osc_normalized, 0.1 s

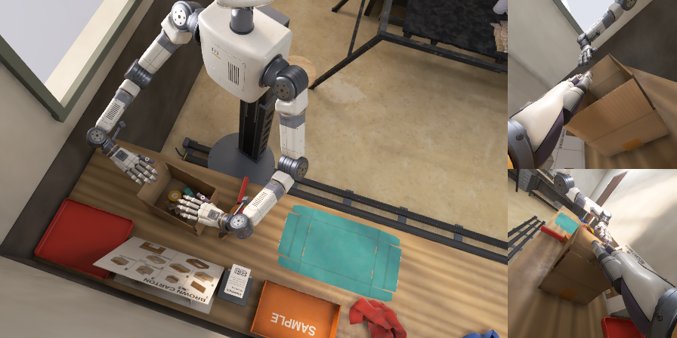R 548 -111 971, -3 42 -91, -7 90 42, 28, tips 56 104 74, 27 144 97, 4 150 106, -18 145 98, -40 123 85. L 524 192 964, 10 -41 -91, -21 88 -42, 30, tips 56 -104 74, 27 -144 97, 5 -153 102, -18 -145 97, -40 -123 85. Base. Camera 708 496 2241, -34 -19 -92, -61 79 6

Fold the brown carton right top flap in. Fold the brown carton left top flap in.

[0.000, 0.000, 0.000, 0.000, 0.000, 0.000, 0.41, 0.000, 0.000, 0.000, 0.000, 0.000, 0.000, 0.000, 0.000, 0.000, 0.000, 0.000, 0.000, 0.000, 0.000, 0.000, 0.000, 0.000, 0.000, 0.000, 0.000, 0.000, 0.37, 0.000, 0.000, 0.000, 0.000, 0.000, 0.000, 0.000, 0.000, 0.000, 0.000, 0.000, 0.000, 0.000, 0.000, 0.000, 0.000, 0.000, 0.000]
